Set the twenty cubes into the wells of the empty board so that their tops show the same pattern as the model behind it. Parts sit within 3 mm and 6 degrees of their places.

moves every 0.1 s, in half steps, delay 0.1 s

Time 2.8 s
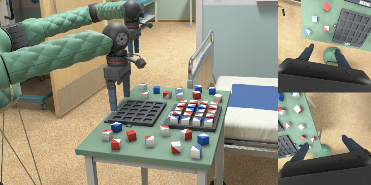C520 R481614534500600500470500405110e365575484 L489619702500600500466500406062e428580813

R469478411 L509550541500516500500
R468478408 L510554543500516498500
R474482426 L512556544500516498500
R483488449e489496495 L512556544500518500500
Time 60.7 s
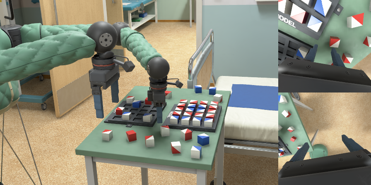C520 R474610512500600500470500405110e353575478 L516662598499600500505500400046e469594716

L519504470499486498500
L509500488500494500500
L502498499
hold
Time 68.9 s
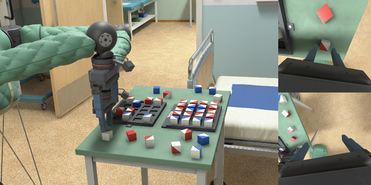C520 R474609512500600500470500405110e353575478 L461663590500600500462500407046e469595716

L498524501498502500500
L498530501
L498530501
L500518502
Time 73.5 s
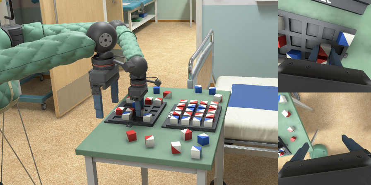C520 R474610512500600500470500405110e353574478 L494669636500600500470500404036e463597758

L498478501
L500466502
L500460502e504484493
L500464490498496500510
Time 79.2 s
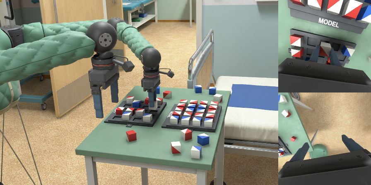C520 R474609512500600500470500405110e353575478 L509663644500600500471500404031e462594761

hold
hold
hold
L499500504
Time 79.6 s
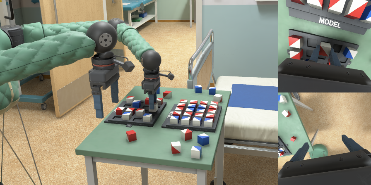C520 R474609512500600500470500405110e353575478 L509665644500600500471500404031e461595762

L499504504
L500510502
L498514501
L498512501
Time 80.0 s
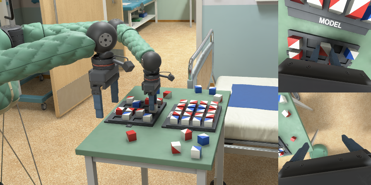C520 R474609512500600500470500405110e353575478 L509667644500600500471500404031e462596761

L499508504
hold
hold
L500498502500500500500
hold
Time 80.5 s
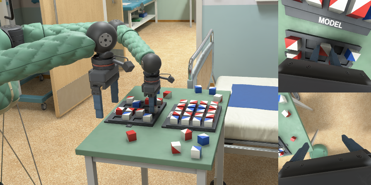C520 R474609512500600500470500405110e353575478 L509668644500600500471500404031e461597762

L498498501500500500510
L498498501500500500505
hold
hold
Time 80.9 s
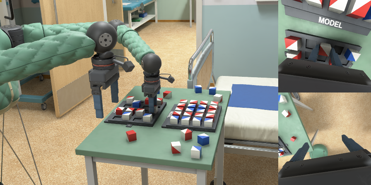C520 R474609512500600500470500405110e353575478 L509669644500600500471500404041e461597761

hold
hold
L499494504
L499482504
L500466502
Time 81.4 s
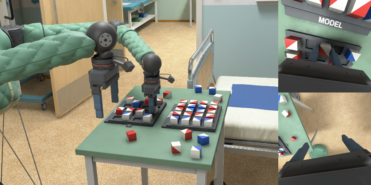C520 R474610512500600500470500405110e353575478 L509668644500600500471500404036e461596762

L501456496498502500500
L505456489499504498510
L519466470497512495500e516486459
L533480446498520491500e521492437
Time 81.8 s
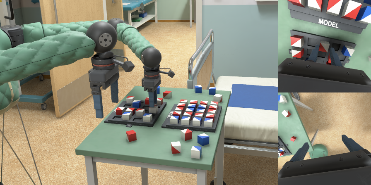C520 R473609512500600500470500405110e353575478 L510660642501600499468499405041e462593759

L544490426496524489500
L551496415494526488500
L555498414494526488500
L553498416494524488500e518512404
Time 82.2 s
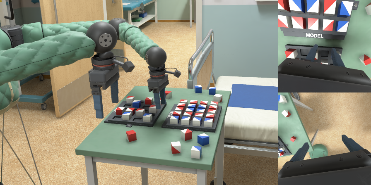C520 R474610512500600500470500405110e353575478 L520659626508600495451499413046e467593743

L553496416492524490500e513512409
L553496412490526489500e513514400
L553498416492526490500
L553496414493526488500
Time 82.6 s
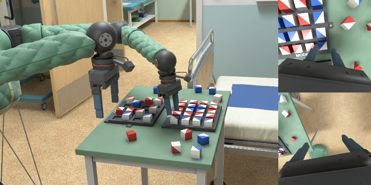C520 R474610512500600500470500405110e353576478 L532659607513598488436499423046e469594725

L553496414490524489500
L553498412490526489500
L554502416490526489500e492526385
L553508416490524491500
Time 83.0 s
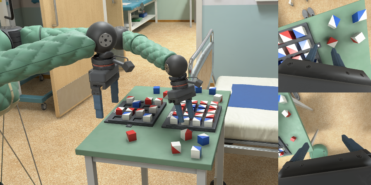C520 R474610512500600500470500405110e353575478 L544659587516597480422500437046e469598706

L546512427490522491500
L536518443491520494500
L524510467493512494500
L509502486497506497500
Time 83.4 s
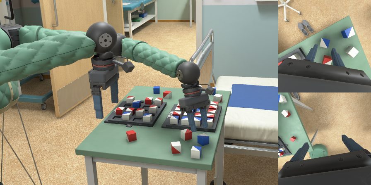C520 R474610512500600500470500405110e353574478 L553662573516594471414499450046e466602690

hold
hold
hold
hold
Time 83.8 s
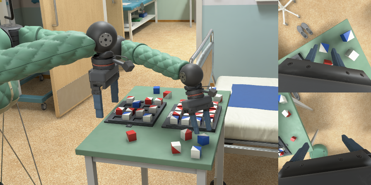C520 R473609512500600500470500405110e353574478 L554662572516594470413500451046e466603689

L498512501
L497526503
L497532503
L498526501
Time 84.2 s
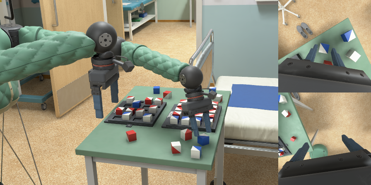C520 R474610512500600500470500405110e353574478 L554667572516594470413500451046e466606688

L498514501
L497506503
hold
hold
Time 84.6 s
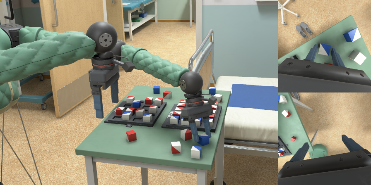C520 R474610512500600500470500405110e353574478 L554670572516594470413500451046e465607688

L500496502500500498479
hold
hold
L497496503
